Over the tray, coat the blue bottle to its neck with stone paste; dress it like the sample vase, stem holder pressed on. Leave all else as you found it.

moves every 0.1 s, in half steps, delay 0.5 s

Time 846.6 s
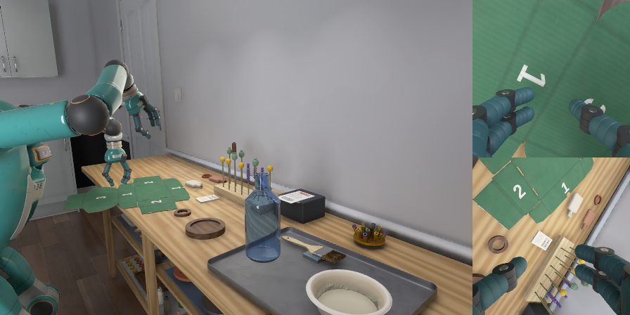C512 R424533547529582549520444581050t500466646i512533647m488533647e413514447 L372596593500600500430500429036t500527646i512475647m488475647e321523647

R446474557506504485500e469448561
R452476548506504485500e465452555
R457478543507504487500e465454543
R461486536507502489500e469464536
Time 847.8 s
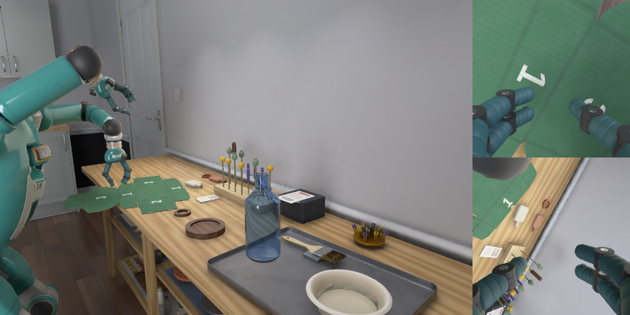C512 R394515585556562555509430571050t500466646i512533647m488533647e397481487 L372596593500600500430500429036t500527646i512475647m488475647e321523647

hold
R498492500e505510505 L500494500
R494474499500500498500e514528511 L502476500502502499500e492510498
R494458499e512536517 L504460501e485514494
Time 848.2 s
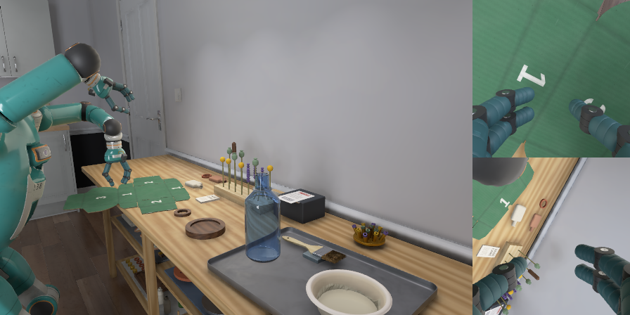C512 R393514586557561555508429570050t500466646i512533647m488533647e395479489 L372596593500600500430500429036t500527646i512475647m488475647e321523647

R498460500500500498500e506536518 L501460502e481508492
R502474500500500500500e501540515 L500472500e484508488
R508502502499500504500e506560518 L494500499499500504500e490524491
R508510502e505548515 Le497522495
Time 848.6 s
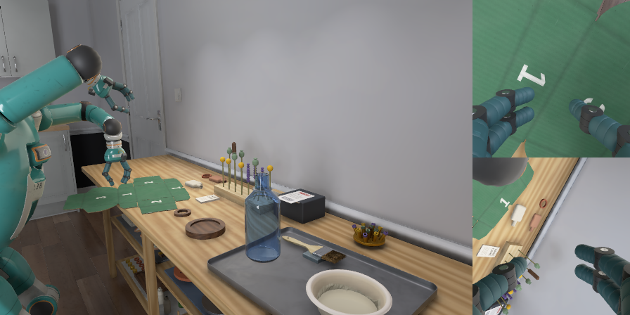C512 R393513586557561555508429570050t500466646i512533647m488533647e396481489 L372595593501600500429500429036t500527646i512475647m488475647e321523647

Re504526509 L498508500
hold
hold
R498498500500500500500
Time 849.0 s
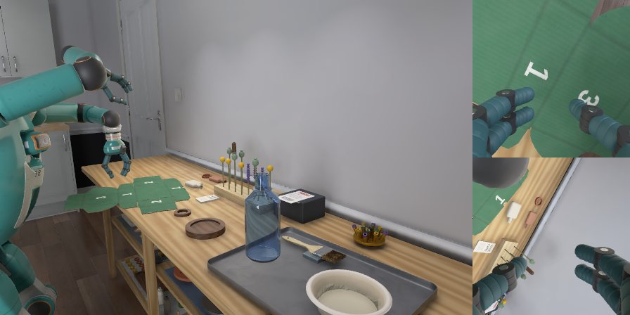C512 R392505585557560555507429570050t500466646i512533647m488533647e397488493 L372587593501600500429501429036t500527646i512475647m488475647e318525645

hold
hold
R500500500
hold
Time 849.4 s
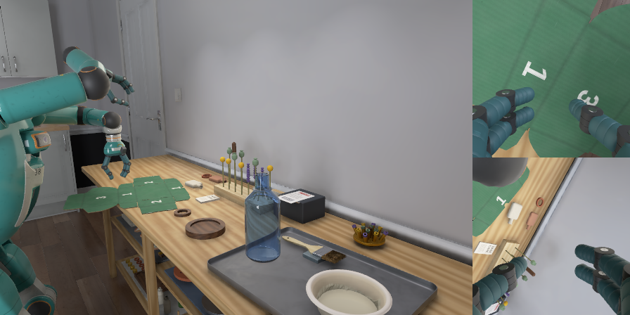C512 R393506586557561555508429570050t500466646i512533647m488533647e398495494 L372589593500600500429500429036t500527646i512475647m488475647e317528645

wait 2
B501499500
B502497500
B504495499
B505492499
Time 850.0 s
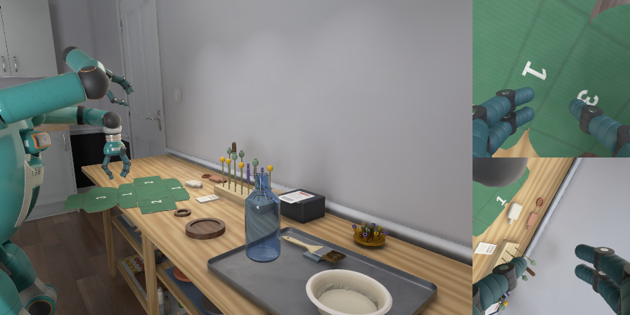C512 R393506586557561555508429570050t500466646i512533647m488533647e398494494 L372589593500600500429500429036t500527646i512475647m488475647e317528645

B507489499
B509486499
B511484498
B512482498
B514480498
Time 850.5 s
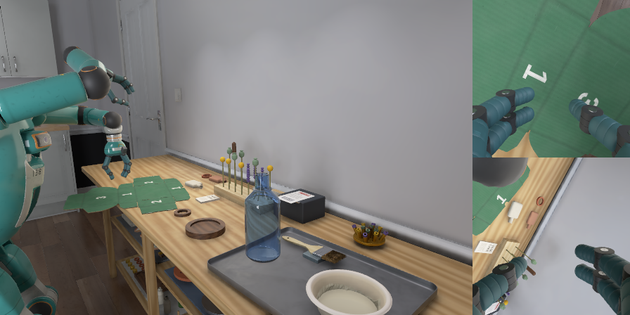C512 R394506584557561555508429570050t500466646i512533647m488533647e399494494 L373589592500600500429500430036t500527646i512475647m488475647e319528644

B515478498
B516476497
B518474497
B519472497
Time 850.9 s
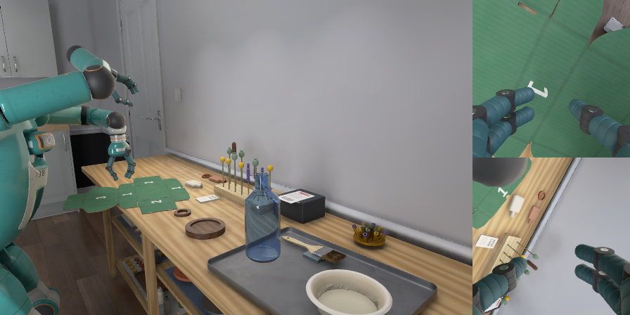C512 R401506579557561555508429570050t500466646i512533647m488533647e404494489 L380589587500600500429500430036t500527646i512475647m488475647e324527640

B521470497
B522469496
B523467496
B523465496
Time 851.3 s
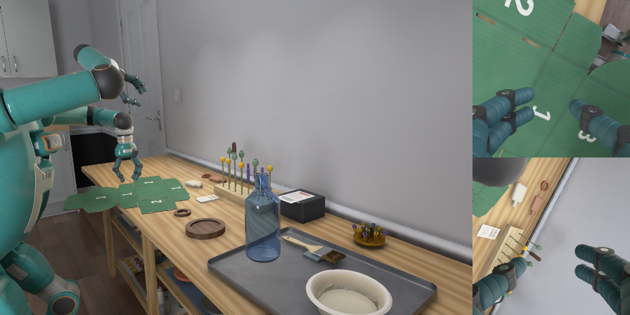C512 R411506571557561554509429570050t500466646i512533647m488533647e413494481 L390589579500600500428500430036t500527646i512475647m488475647e334527633

B524464496
B525463496
B526462496
B526462496
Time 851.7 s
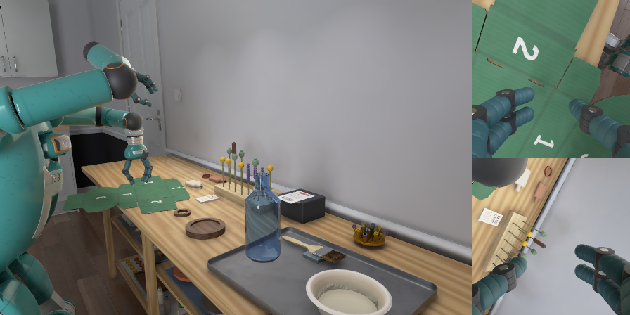C512 R424506561558561554510429570050t500466646i512533647m488533647e425494471 L403589569500600500427500431036t500527646i512475647m488475647e348527623

B527461496
B527460496
B527460495
B527459495
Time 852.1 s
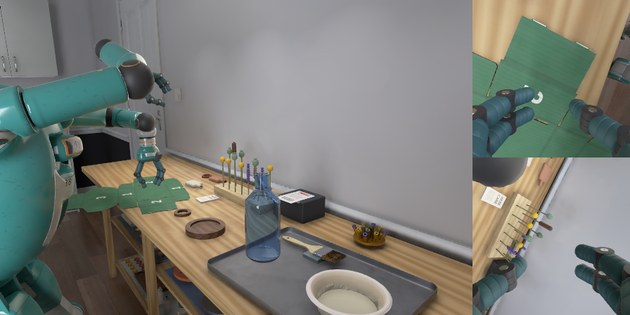C512 R440506547559561553510429570050t500466646i512533647m488533647e440494458 L419589556500600500427500432036t500527646i512475647m488475647e364527611

B528459496
B528460496
B527460496
B527460495
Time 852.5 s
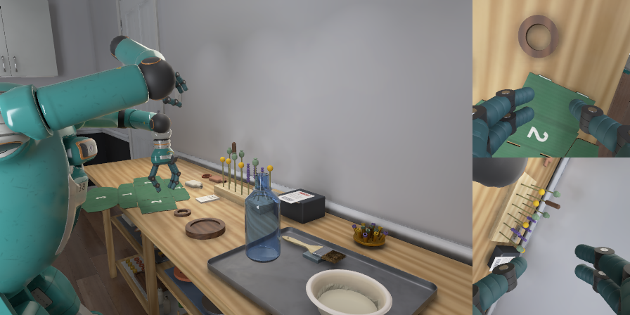C512 R457506533559561552511429570050t500466646i512533647m488533647e455494444 L436589542500600500426500433036t500527646i512475647m488475647e382527598

B527461495
B526462496
B525463496
B525463496
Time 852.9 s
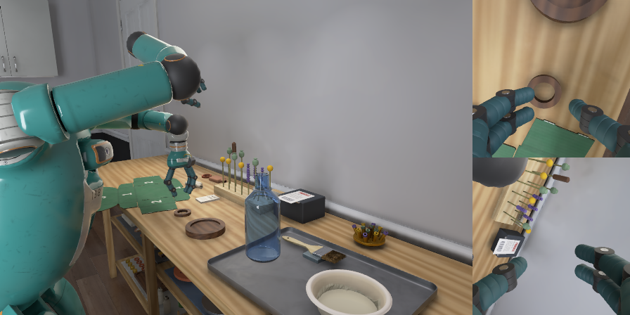C512 R474506518560561552512429570050t500466646i512533647m488533647e471494428 L453589527500600500425500434036t500527646i512475647m488475647e400527583

B524464496
B523466497
B522468497
B521469496
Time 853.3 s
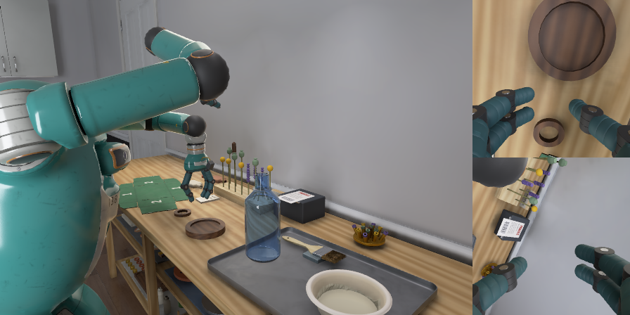C512 R490507503561561551513429569050t500466646i512533647m488533647e486494414 L470589512500600500424500435036t500527646i512475647m488475647e417527570

B520471496
B519473497
L500500500 B517475498
B516477498
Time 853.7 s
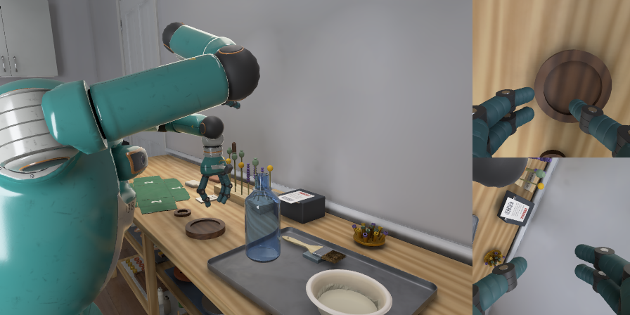C512 R504506490561561550514429569050t500466646i512533647m488533647e500494400 L484589499500600500423500436036t500527646i512475647m488475647e432527557

B514479498
B513481498
B511483498
B510486498
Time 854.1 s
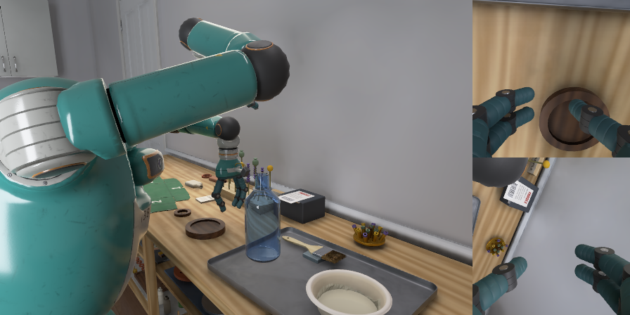C512 R516506479562561550515429569050t500466646i512533647m488533647e511494389 L496589488500600500423500437036t500527646i512475647m488475647e445527546

B508488498
B506491499
B505493499
B503496500
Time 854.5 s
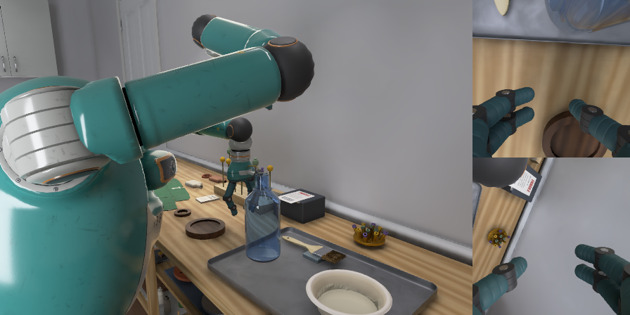C512 R524506471562561549515429569050t500466646i512533647m488533647e519494380 L504589480500600500422500437036t500527646i512475647m488475647e454528538

hold
hold
hold
hold
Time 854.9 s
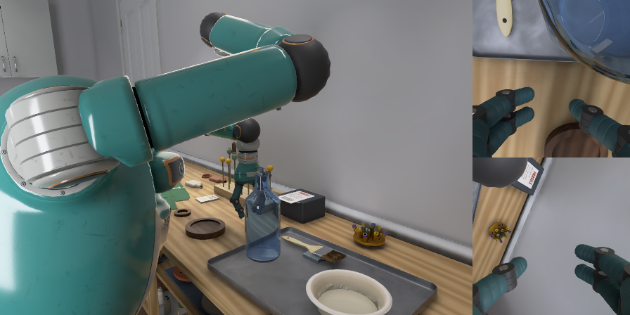C512 R529506466562561549515429569050t500466646i512533647m488533647e524494375 L509589476500600500422500437036t500527646i512475647m488475647e460528534

hold
hold
hold
L521500517
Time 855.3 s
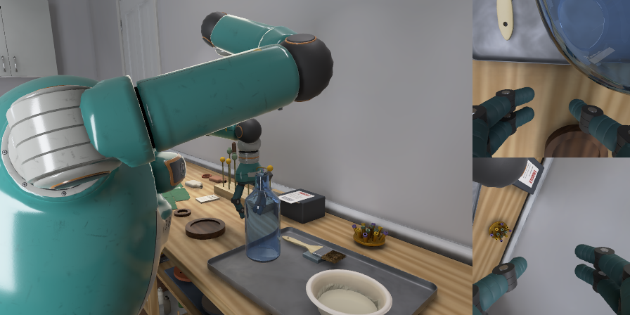C512 R529506466562561549515429569050t500466646i512533647m488533647e525494375 L509589476500600500422500437036t500527646i512475647m488475647e461528533

L546500531
L573500529
L589500517
L586500485
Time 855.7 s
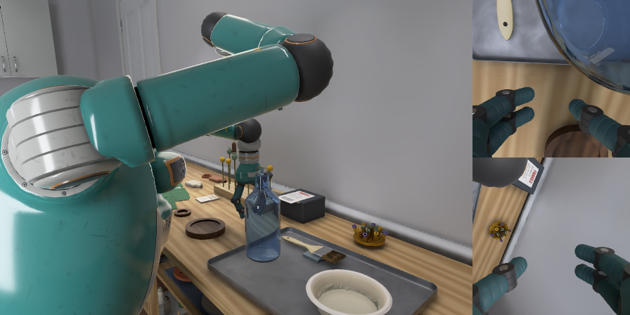C512 R529506466562561549515429569050t500466646i512533647m488533647e525494375 L509589476500600500422500437036t500527646i512475647m488475647e461528533

L574498456
L552498446
L531500456
L514500476
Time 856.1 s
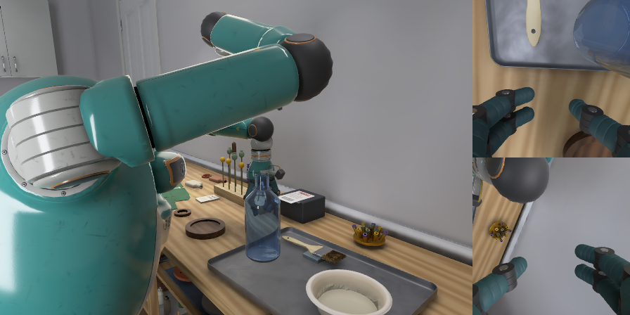C512 R529506466562561549515429569050t500466646i512533647m488533647e525494375 L521589481500600500422500437036t500527646i512475647m488475647e463528531

hold
hold
L498502500
hold
